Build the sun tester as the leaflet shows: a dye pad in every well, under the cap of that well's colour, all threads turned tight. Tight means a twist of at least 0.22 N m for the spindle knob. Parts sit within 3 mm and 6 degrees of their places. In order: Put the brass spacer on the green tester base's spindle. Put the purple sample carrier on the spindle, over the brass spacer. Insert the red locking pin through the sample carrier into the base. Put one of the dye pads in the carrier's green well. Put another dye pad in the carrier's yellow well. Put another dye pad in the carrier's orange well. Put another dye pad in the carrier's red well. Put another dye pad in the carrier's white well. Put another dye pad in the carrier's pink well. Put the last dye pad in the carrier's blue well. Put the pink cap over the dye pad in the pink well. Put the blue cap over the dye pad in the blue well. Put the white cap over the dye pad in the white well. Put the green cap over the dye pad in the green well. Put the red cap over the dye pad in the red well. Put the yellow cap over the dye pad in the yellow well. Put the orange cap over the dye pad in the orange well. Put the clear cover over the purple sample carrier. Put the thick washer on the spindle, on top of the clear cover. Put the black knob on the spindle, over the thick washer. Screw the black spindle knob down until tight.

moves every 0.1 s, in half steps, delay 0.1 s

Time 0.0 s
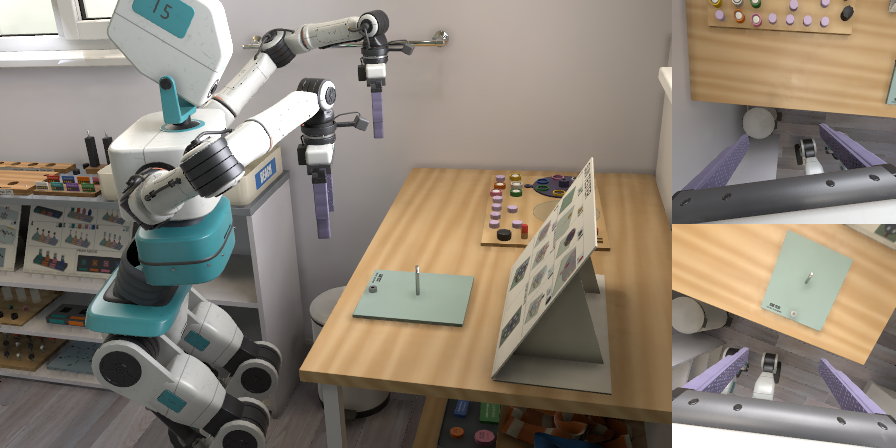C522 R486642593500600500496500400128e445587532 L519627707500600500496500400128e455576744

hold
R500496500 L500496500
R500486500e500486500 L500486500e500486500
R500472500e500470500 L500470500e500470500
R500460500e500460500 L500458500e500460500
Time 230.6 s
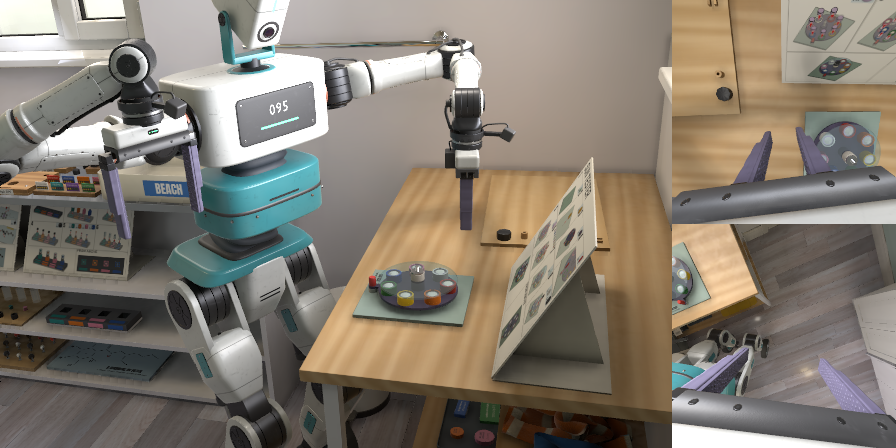C522 R421610529500600500428500430128e354577530 L565657618499600499486499401044e566583694

L570502576503506499500
L569508573503506499500
L568518572501506498500
L560530565501506498500
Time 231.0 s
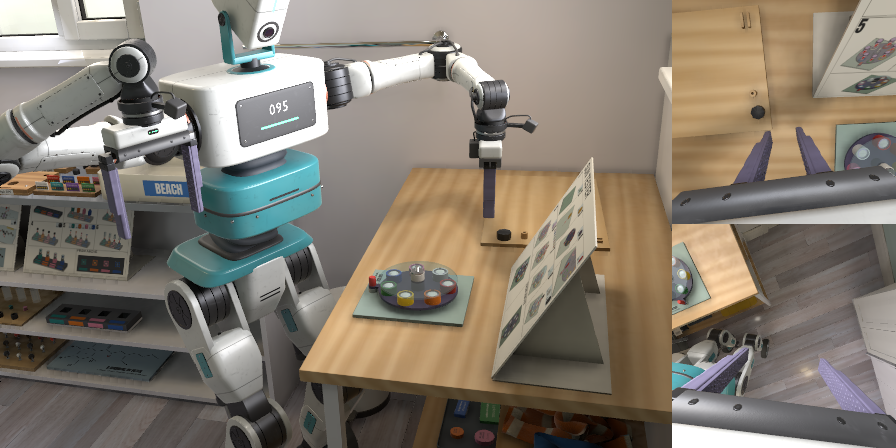C522 R421610529500600500428500430128e354577530 L580659635499600500481500402044e560586707

L549540553
L532546535500502500500
L517544518
L507530507
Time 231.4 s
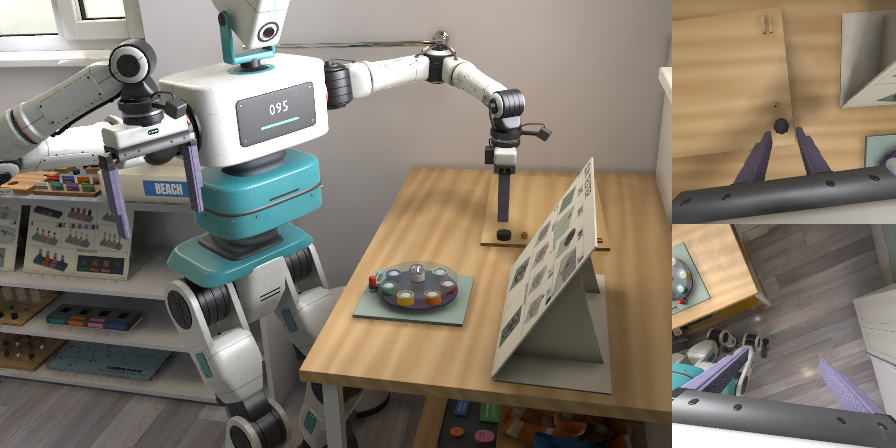C522 R421610529500600500428500430128e354577530 L588668643499600500479500402044e558588711

L503516502501500498500
L500506500
hold
L500500500
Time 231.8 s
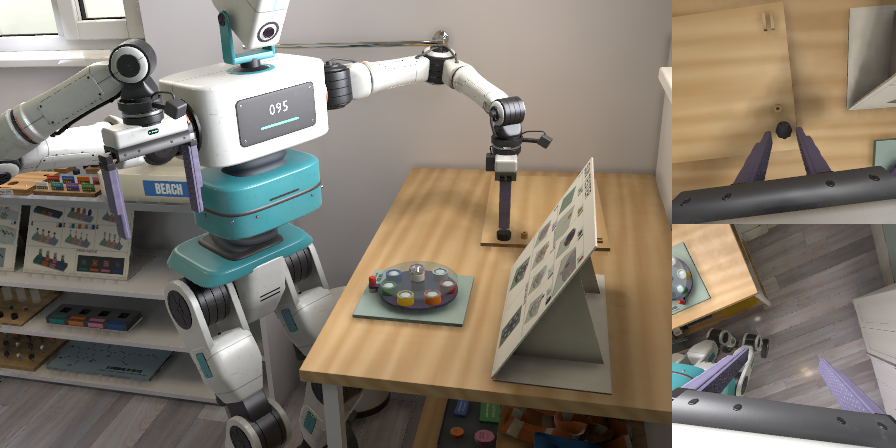C522 R421610529500600500428500430128e354576530 L588671644500600500478500402044e558588711

hold
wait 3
L500512500
L499524502
L499530502
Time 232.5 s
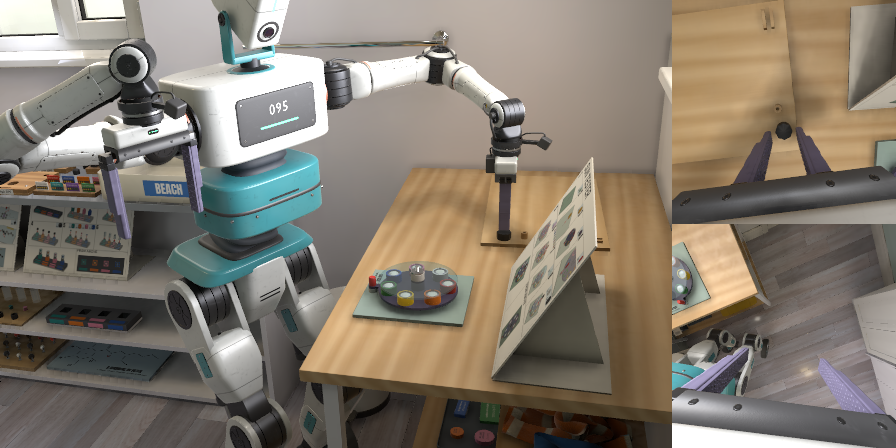C522 R421610529500600500428500430128e354576530 L588673644499600500479500402044e559589711

L500528500
L500522500
L498516499
Re500500500 L498510499e502494497
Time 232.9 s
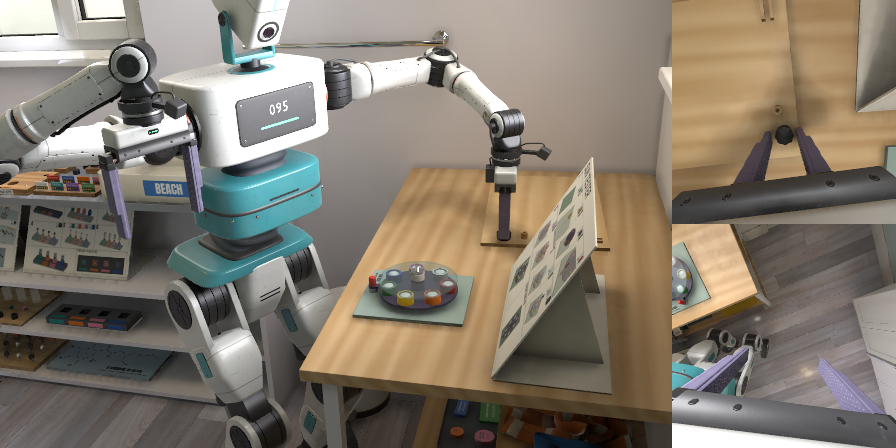C522 R421610529500600500428500430128e354576530 L588678644500600500479500402044e559590710

L500506500
L501502498
hold
hold
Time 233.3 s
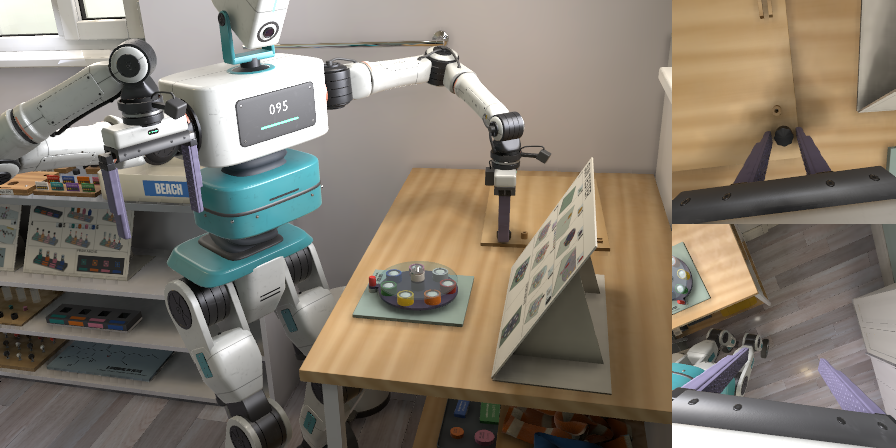C522 R421610529500600500428500430128e354576530 L588679644500600500479500402044e559589709

L500500500500500500478
hold
hold
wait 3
L498480499
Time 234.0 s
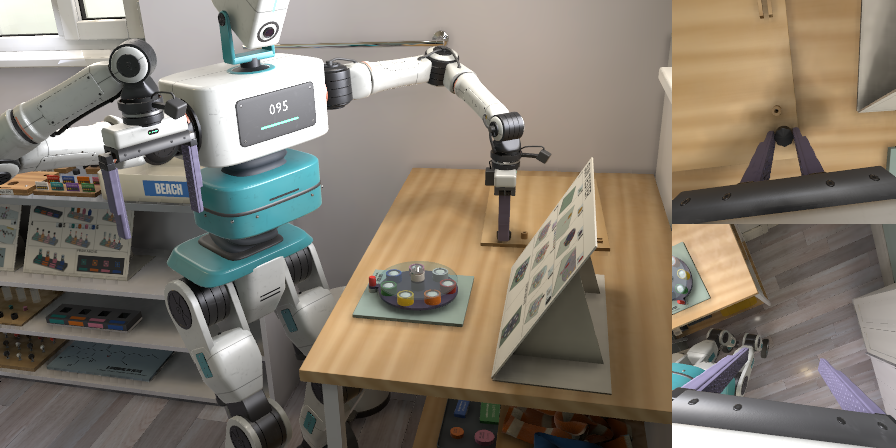C522 R421610529500600500428500430128e354576530 L588679644500600500479500402033e559589709

L496460495
L489444488
L477434476
L460436455
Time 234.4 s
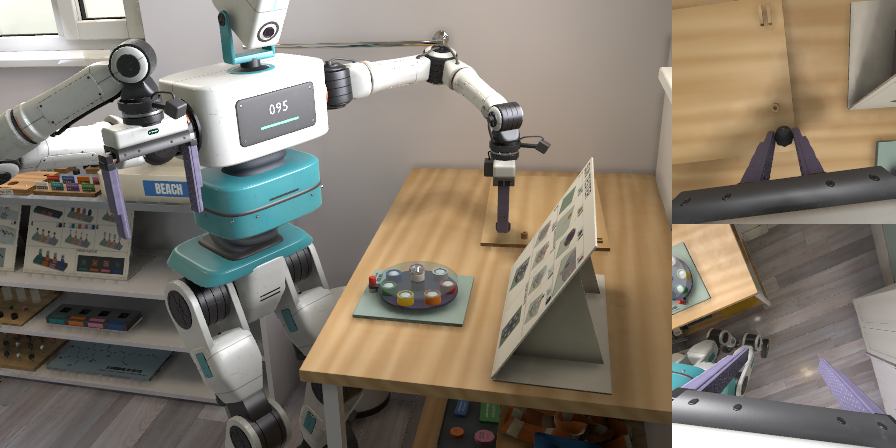C522 R421610529500600500428500430128e354576530 L587671642500600500479500402033e559588710

L445448438
L437466428
L433482423e526482438
L430494424e525482433
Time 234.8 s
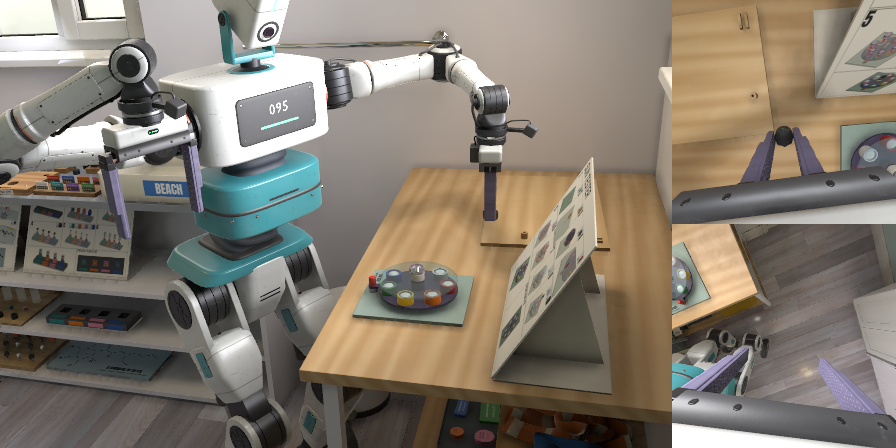C522 R421610529500600500428500430128e354576530 L574659628500600501479501402033e564584699

L428498423e522486429
L428500420e520488418
L430500421
L431500422
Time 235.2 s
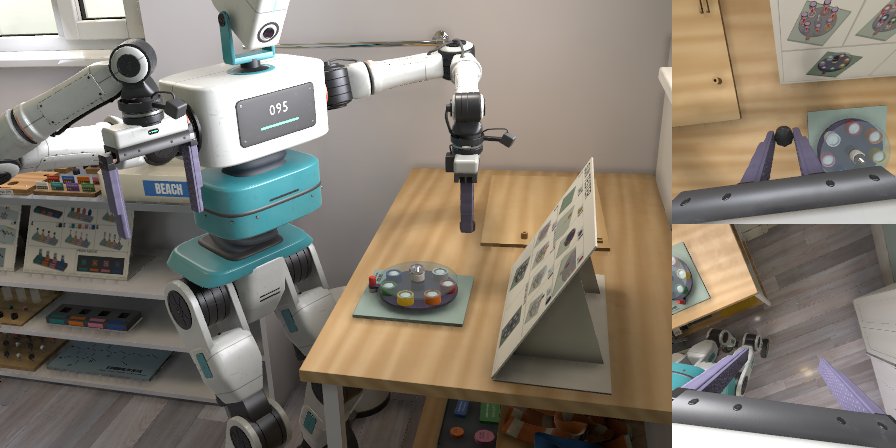C522 R421610529500600500428500430128e354576530 L558659610500600501479501402033e568581681

L431500422
L435500427
L440500435
L451500447e490492434
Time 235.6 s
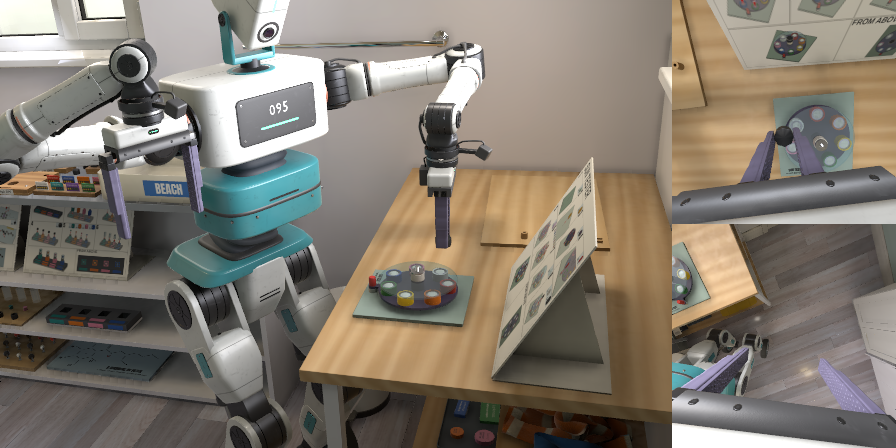C522 R421610529500600500428500430128e354576530 L543659594500600501479501402033e568581661

L464500460
L479498474
L488500485
hold
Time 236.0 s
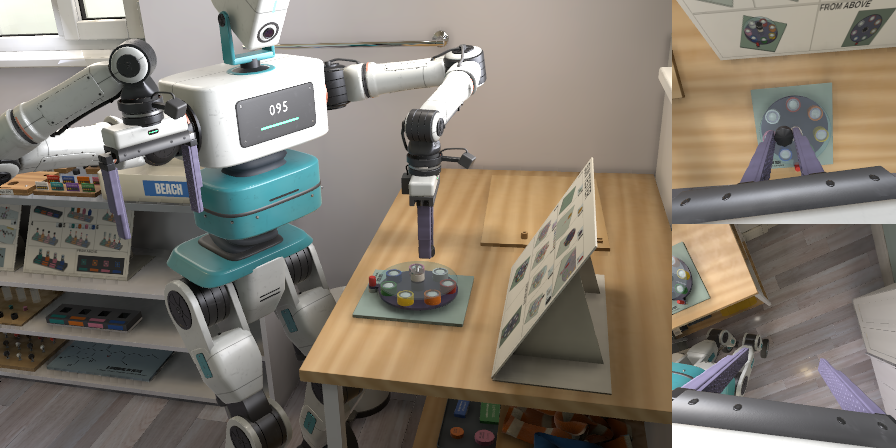C522 R421610529500600500428500430128e354576530 L536659586500600500479500402033e567580653

hold
hold
hold
hold
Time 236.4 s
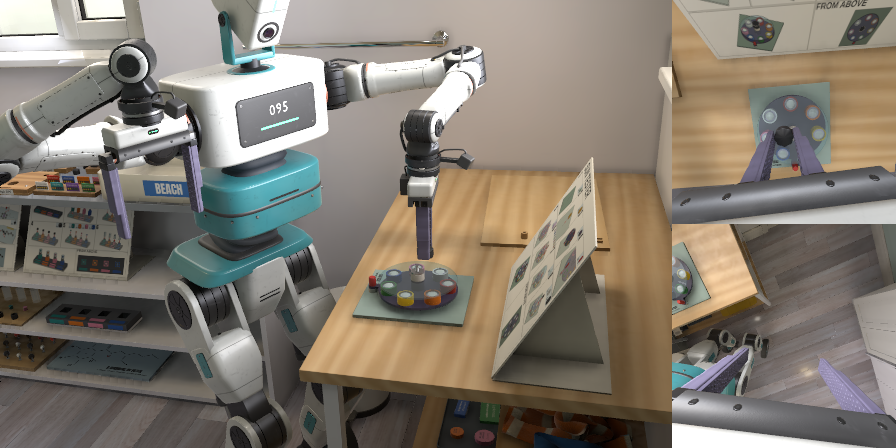C522 R421610529500600500428500430128e354577530 L536659585500600500479500402033e567580653

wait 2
L492502495
L484504487
L482506484
L481506485
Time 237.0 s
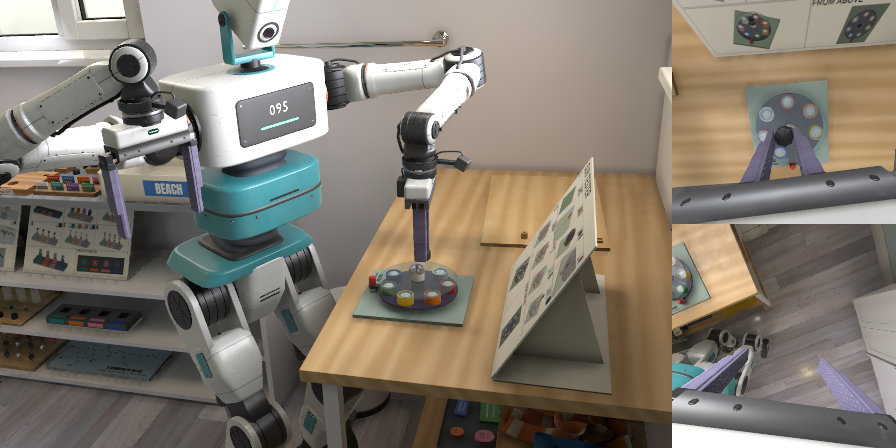C522 R421610529500600500428500430128e354577530 L533660584500600500479500402033e566580651

L485506490
L493506496
L498506499
L500504500
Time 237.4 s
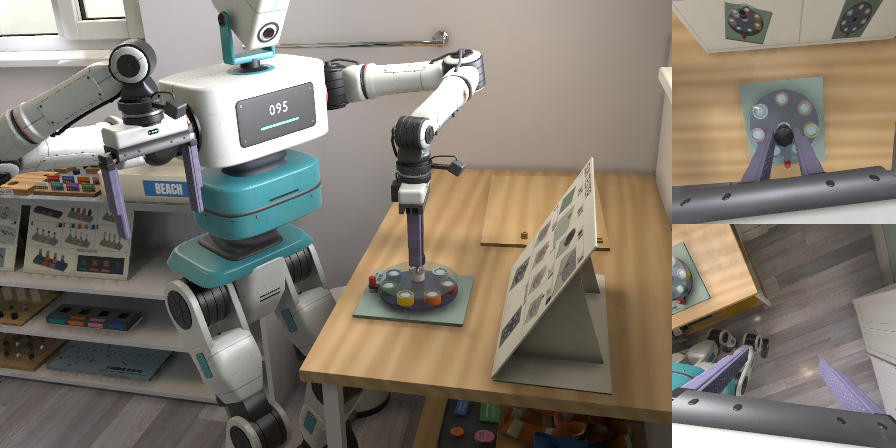C522 R421610529500600500428500430128e354577530 L531661582500600500479500402033e565581647

L500506500
L500506500
L500508500
L500508500
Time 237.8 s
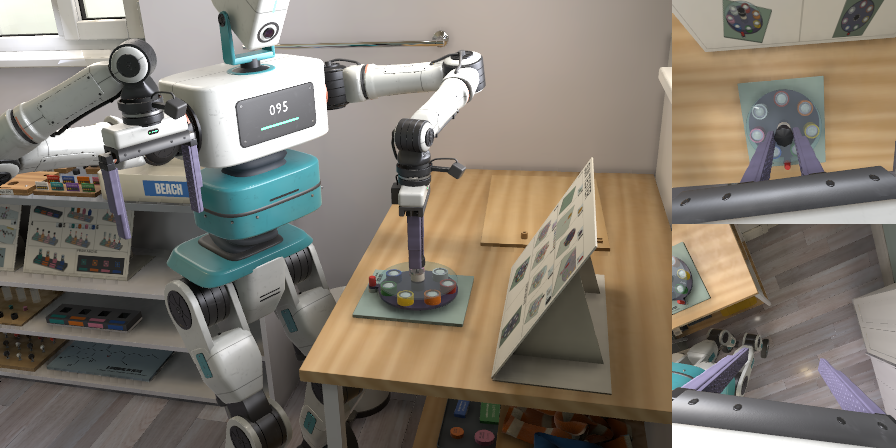C522 R421610529500600500428500430128e354577530 L531662582499600500479500402033e565581647

L500508500
L500510500
hold
hold
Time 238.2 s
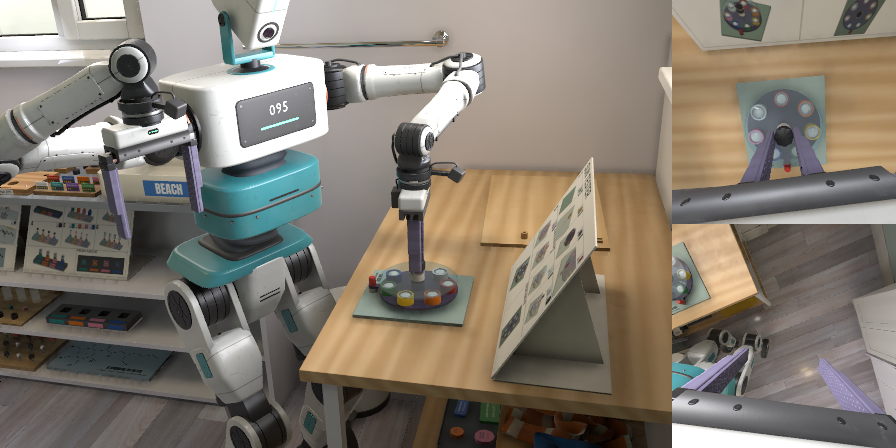C522 R421610529500600500428500430128e354577530 L531664582500600500479500402033e565582647

L500502500500544500500
L500502500500588500500
L500502500500600500500e500498500
L500502500500602500500
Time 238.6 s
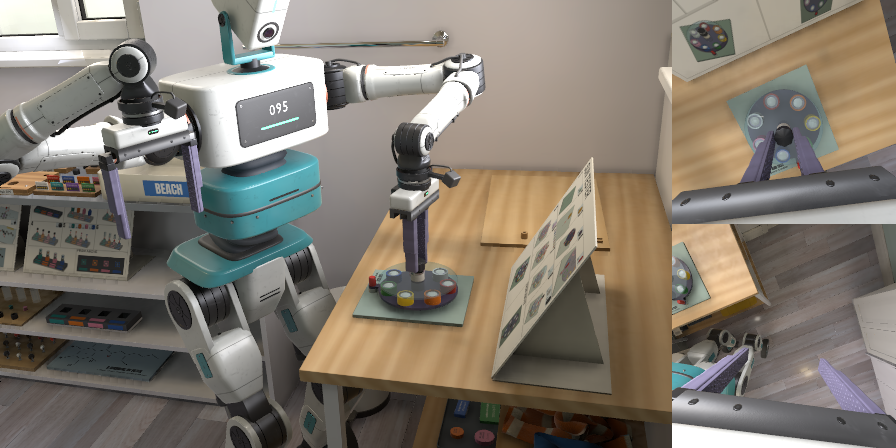C522 R421610529500600500428500430128e354577530 L531664582500600500433500426033e565582647

L500502500500604500500
L501502498500602500500
L501502498500602500500
L499502497500596500500e500496500
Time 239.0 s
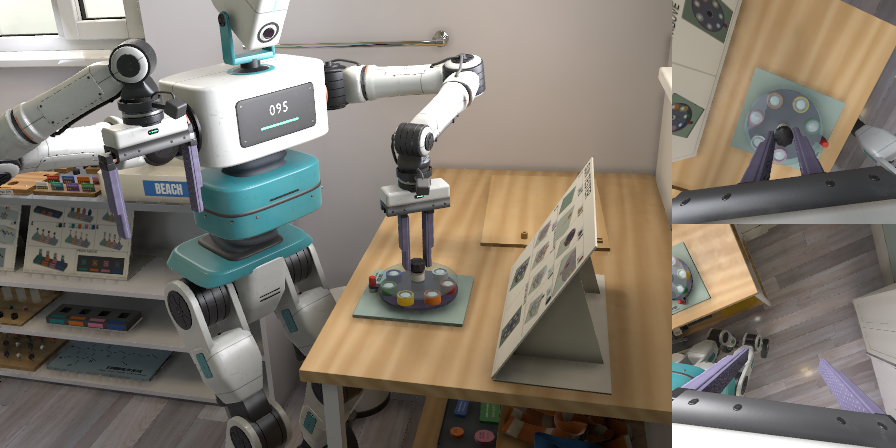C522 R421610529500600500428500430128e354577530 L531664582500600501400500495033e565583647

L499502497500560500500
hold
hold
hold
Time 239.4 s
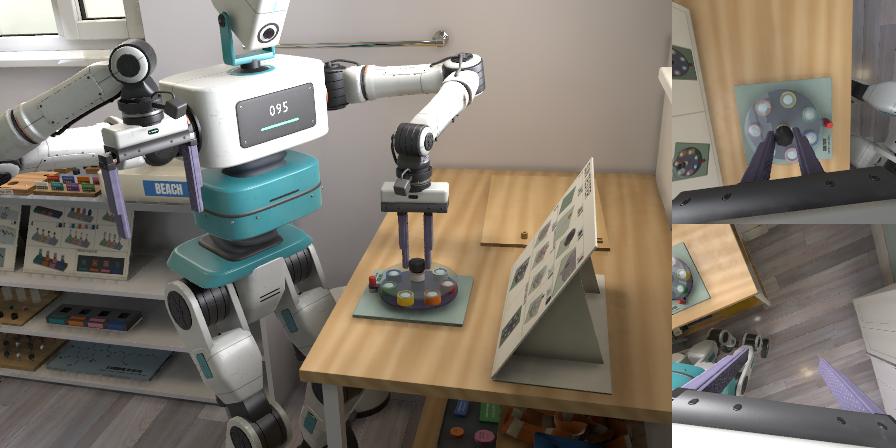C522 R421610529500600500428500430128e354577530 L531664582500600500402500521033e565583647

L500500500
hold
hold
hold
L500500500500500500510
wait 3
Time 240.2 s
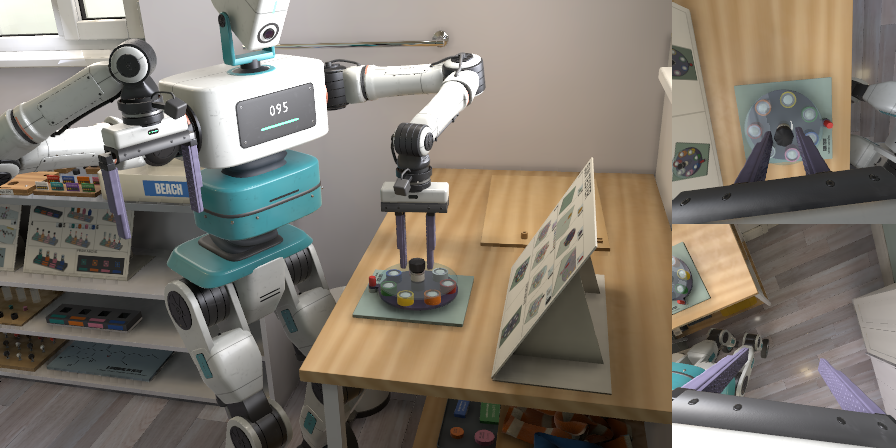C522 R421610529500600500428500430128e354577530 L531664582500600501402500521043e565583647

L500500500500484500500
L498500499500442500500
L498500499500408500500
L498500499500398500500
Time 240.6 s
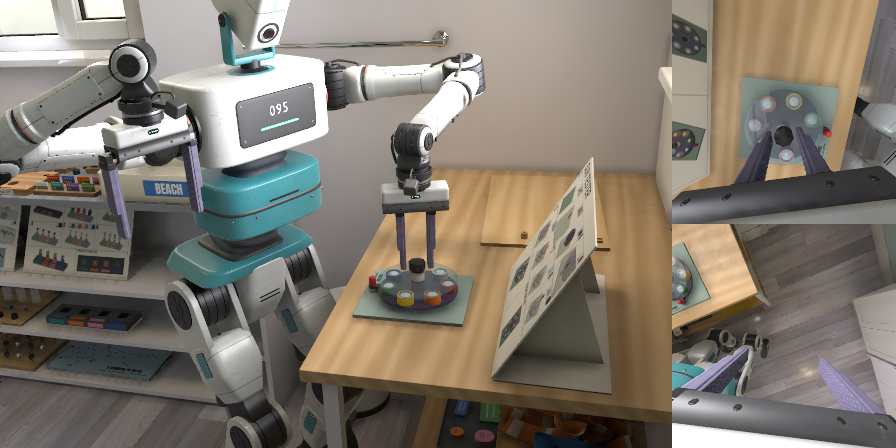C522 R421610529500600500428500430128e354577530 L531664582500600501400500492043e565583647

L500500500500396500500e501494503
L500500500500396500500
L500498500500396500500
L501498498500396500500
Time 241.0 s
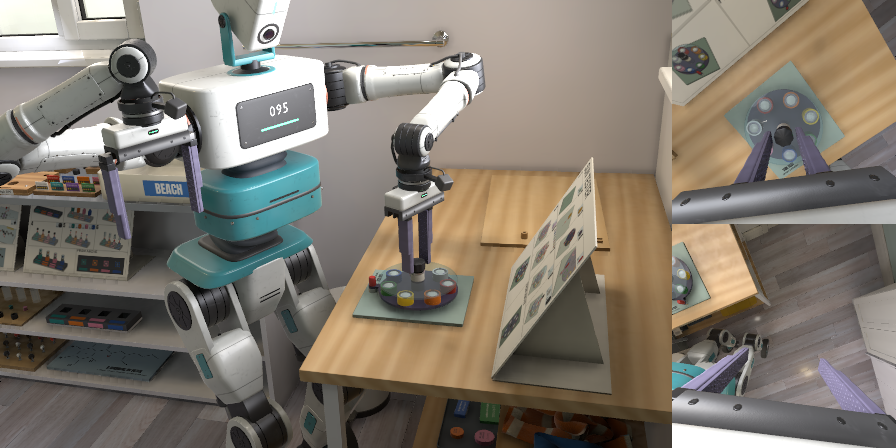C522 R421610529500600500428500430128e354577530 L531664582500600501445500417043e565582647

L500500500500396500500
L500500500498396499500e501492503
L500500500498396499500
L500500500500396500500
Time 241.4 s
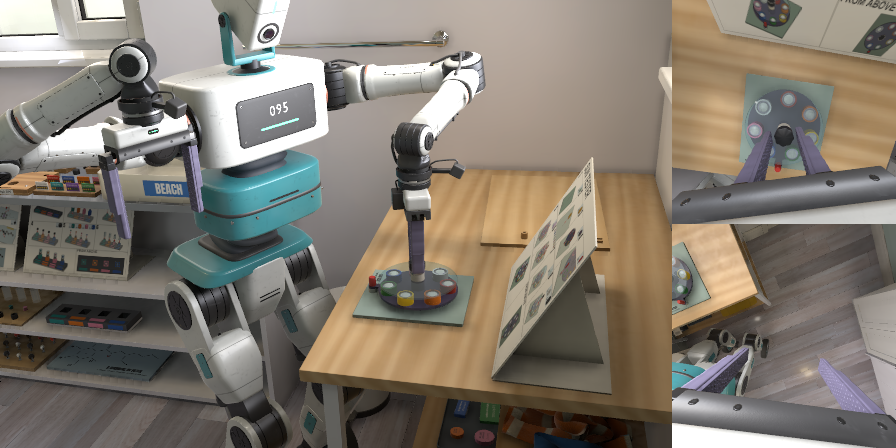C522 R421610529500600500428500430128e354577530 L531664582500600500512500401043e565582647

L500502500500396500500
L500500500500396500500e501494503
L498500499499396502500
L498500499500394500500
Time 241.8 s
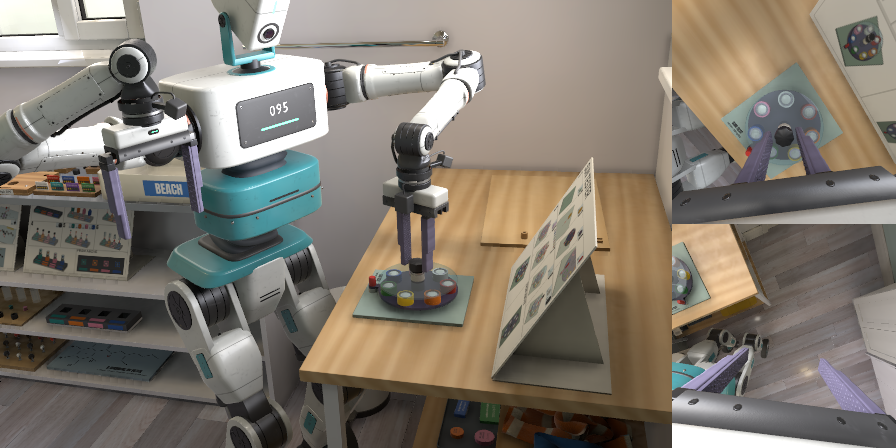C522 R421610529500600500428500430128e354577530 L531664582500600500585500448043e565581647

L500500500500394500500
L500500500500396500500e501492503
L500500500500396500500
L500500500500396500500
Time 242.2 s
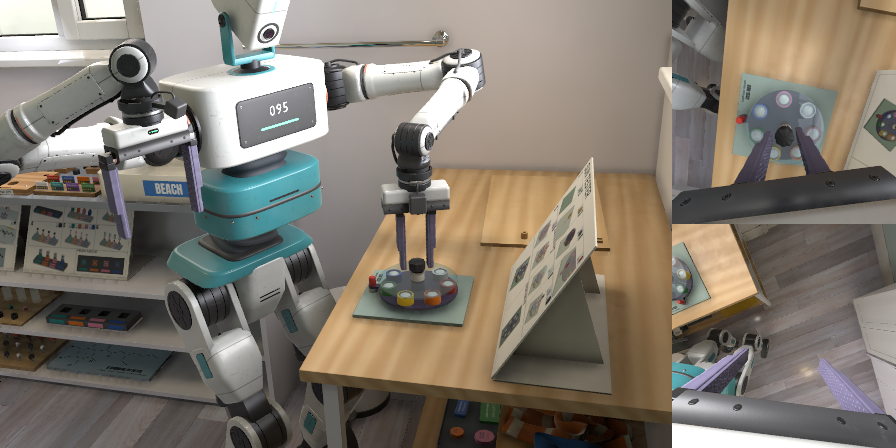C522 R421610529500600500428500430128e354577530 L531664582500600500597500526043e565580647

L500500500500396500500
L500500500500396500500e498492499
L500500500500396500500
L500500500500396500500
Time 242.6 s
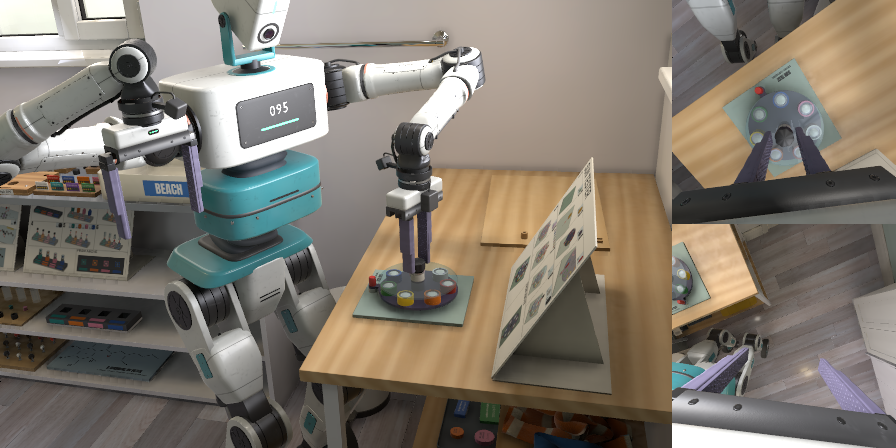C522 R421610529500600500428500430128e354577530 L531664582500600499548501588043e565579647

L500500500500412500500
L500500500501454498500
hold
L500500500500500500500
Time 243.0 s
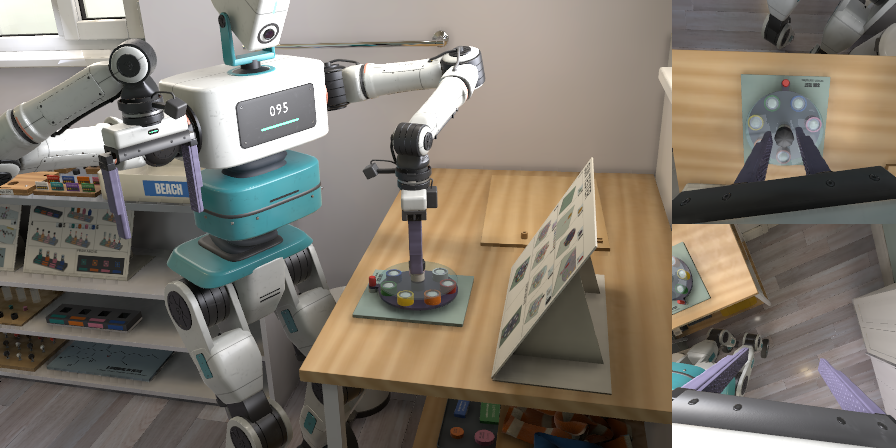C522 R421610529500600500428500430128e354577530 L531664582501600500510500600043e564579646

L502500501500500500479
hold
hold
hold
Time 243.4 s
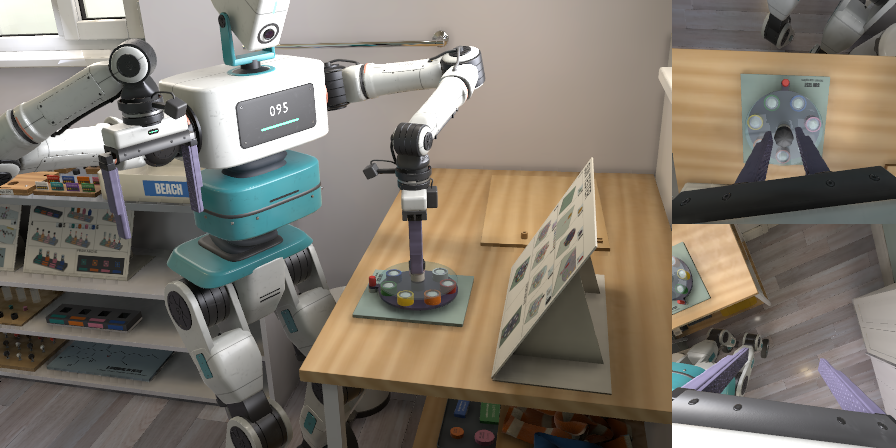C522 R421610529500600500428500430128e354577530 L531664582501600500510500600033e565579646

hold
hold
L500500500500516500500
L500500500500558500500
L500500500499592502500e501498503
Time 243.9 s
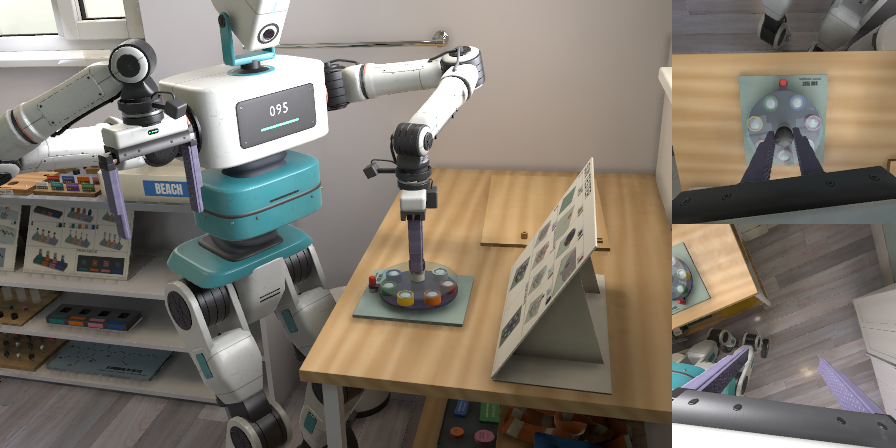C522 R421610529500600500428500430128e354577530 L531664582501600500521500598033e565579646

L500500500500602500500
L498500499500604500500
L498500499500606500500
L498500499500606500500
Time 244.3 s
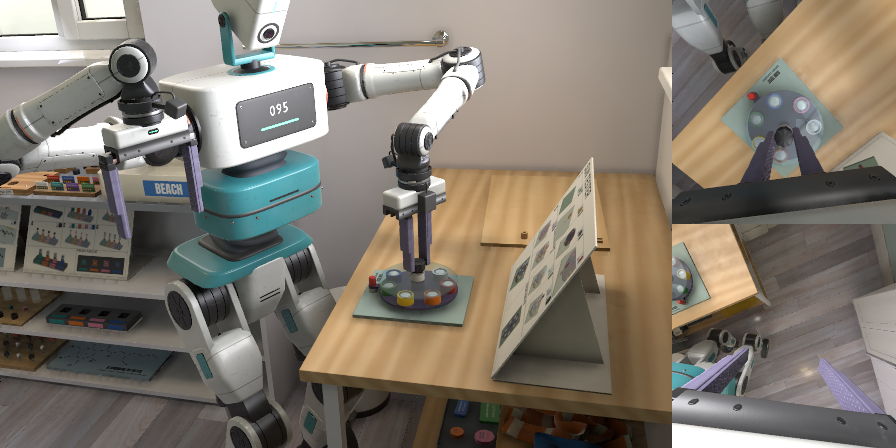C522 R421610529500600500428500430128e354577530 L531664582500600500589500545033e565580647

L498500499500604500500
L498500499500604500500
L498500499502604501500e499500497
L498500499500604500500
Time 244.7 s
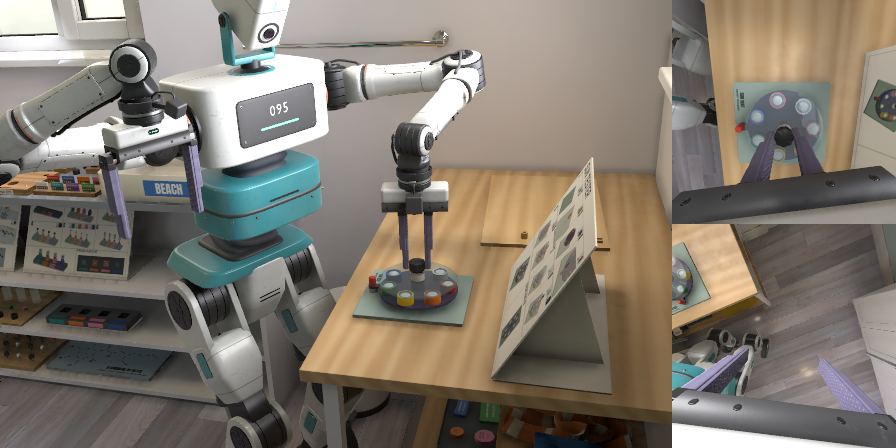C522 R421610529500600500428500430128e354577530 L531664582500600500595500468033e565581647

L498500499500606500500
L498500499502606501500
L498500499500604500500e500500500
L498500499500604500500
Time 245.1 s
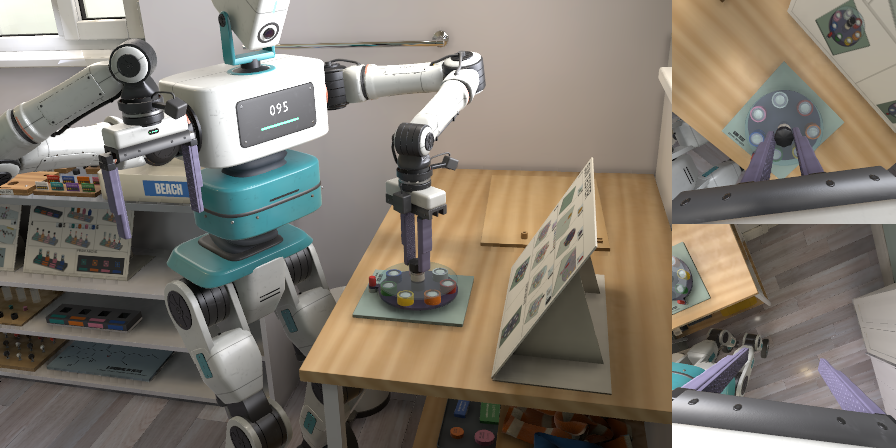C522 R421610529500600500428500430128e354577530 L531664582500600500551500414033e565582647

L498500499502606501500
L497500501500606500500
L497500501500604500500
L497500501502604501500e500498500
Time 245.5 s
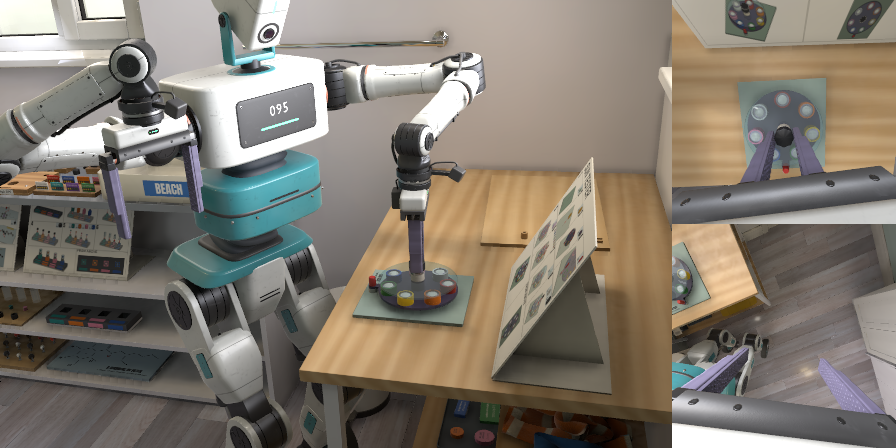C522 R421610529500600500428500430128e354577530 L531664582500600500463500407033e565583647

L497500501502604501500
L497500501500604500500
L497500501500604500500
R500500500 L497500501502606501500e499498497
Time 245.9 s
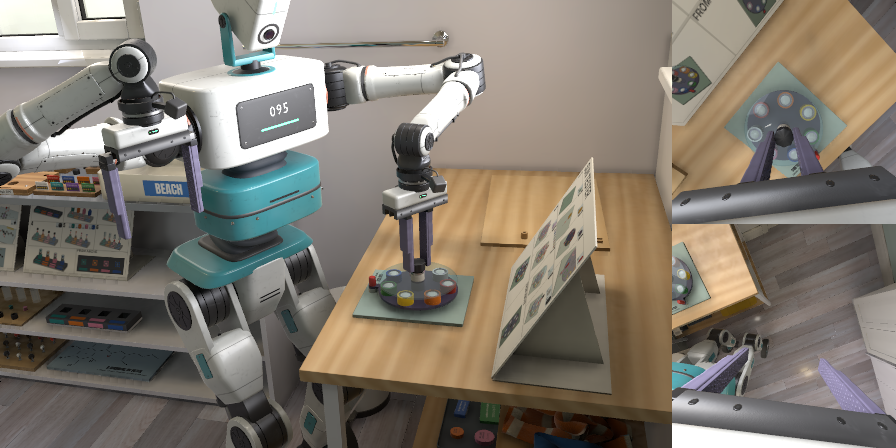C522 R421610529500600500428500430128e354577530 L531664582500600500412500453033e565583647

L499500502500606500500
L499500502500588500500
L499500502500546500500
hold
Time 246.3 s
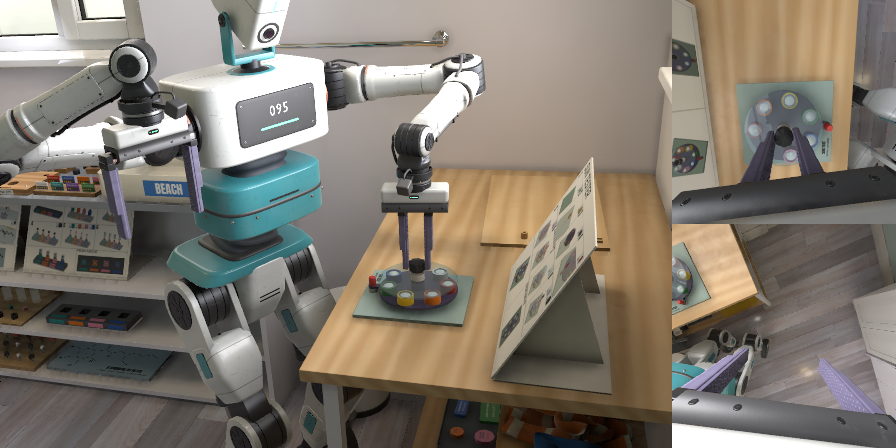C522 R421610529500600500428500430128e354577530 L531664582500600500402500520033e565583647

hold
L499500502501500498510
hold
hold
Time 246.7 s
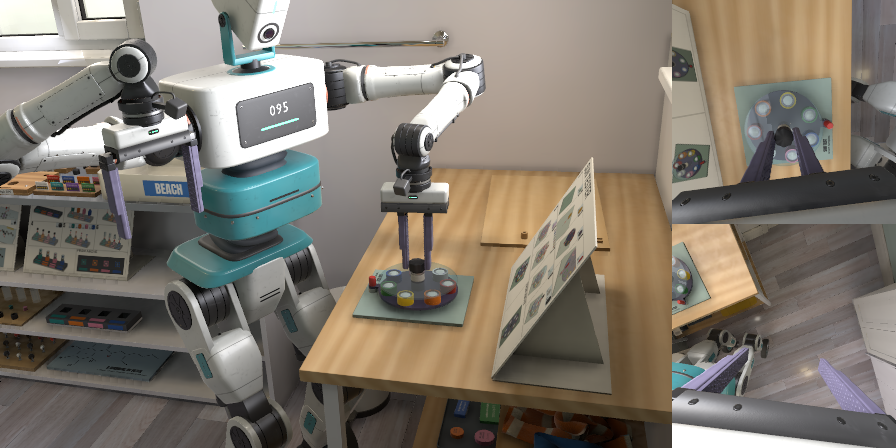C522 R421610529500600500428500430128e354577530 L531664582500600500402500522033e565583647

hold
hold
L501500498500500500500
L501500498500496500500
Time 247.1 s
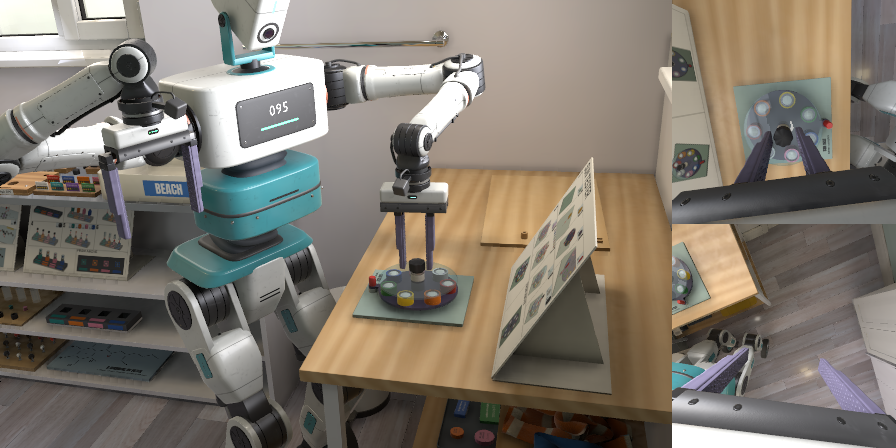C522 R421610529500600500428500430128e354577530 L531664582500600500402500522043e565583647

L500500500500464500500
L500500500500422500500
L500500500500400500500e500496500
L500500500500396500500
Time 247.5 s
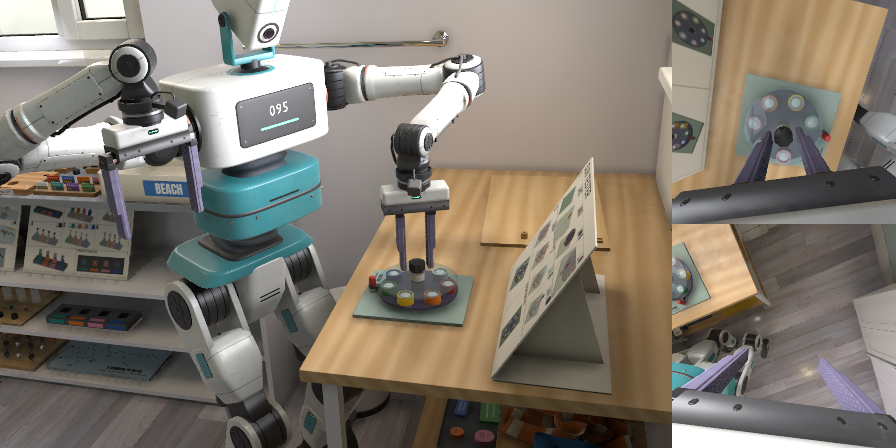C522 R421610529500600500428500430128e354577530 L531664582500600500402500483043e565583647

L500500500500396500500
L500500500500396500500
L500500500500394500500e501494503
L500500500500394500500
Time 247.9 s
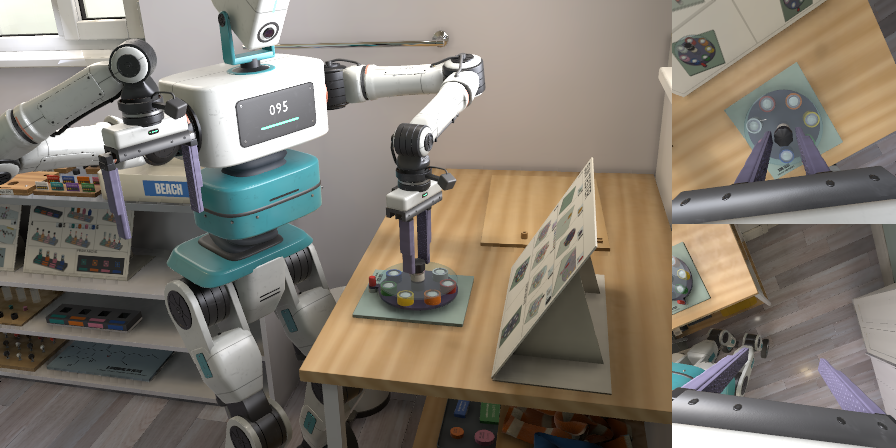C522 R421610529500600500428500430128e354576530 L531664582500600500444500417043e565583647

L500498500500396500500
L500498500500396500500
L500500500500396500500e501492503
L500500500500396500500
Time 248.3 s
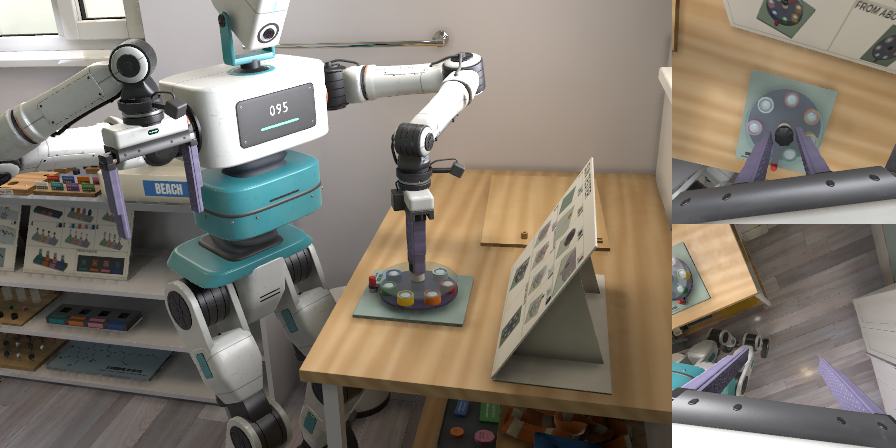C522 R421610529500600500428500430128e354577530 L531664582500600501522501402043e565582647

L501500498498396499500
L500502500498396499500
L500500500500396500500
L500500500500396500500e498492496
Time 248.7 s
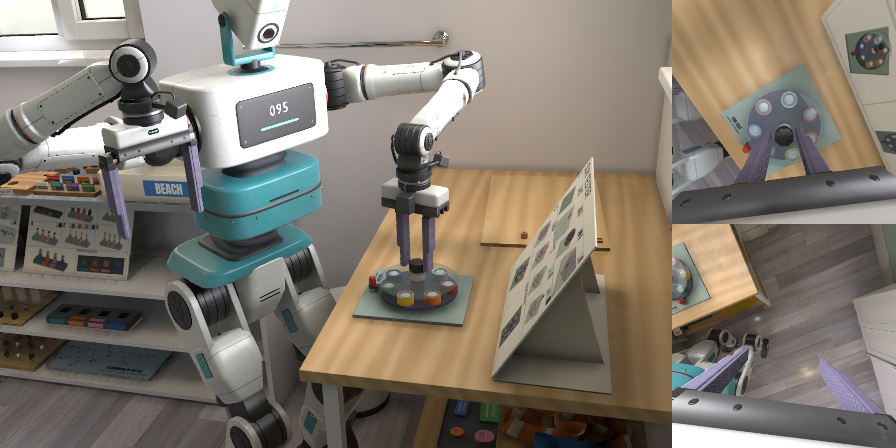C522 R421610529500600500428500430128e354577530 L531664582500600500590500457043e565581647

L500500500500396500500
L500500500500396500500
L500500500500394500500
L500500500500394500500e498492499
